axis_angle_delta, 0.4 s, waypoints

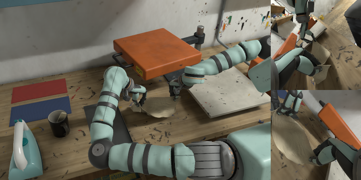R 505 126 114, 0 0 -100, 99 14 0, 1, tips 13 28 105, 18 42 105, 3 42 106. L 496 287 128, 1 -3 -100, -25 97 -3, 1, tips 13 -30 104, 18 -42 105, 3 -45 104. Camera -271 556 832, 75 -24 -61, -32 -95 -1

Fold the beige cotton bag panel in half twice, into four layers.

right position: -0.4 -1.4 -1.2; rotation: -0.43 0.54 -0.73 0.3; gripper: 0.0; thumb: 0.0 0.3 -0.1; index: 0.0 -0.2 -0.1; middle: 0.0 -0.1 0.0
left position: -4.4 -1.4 -4.6; rotation: 0.10 0.21 -0.97 3.8; gripper: 0.0; thumb: 0.0 -0.4 -0.1; index: 0.0 0.3 -0.1; middle: 0.0 0.1 0.0
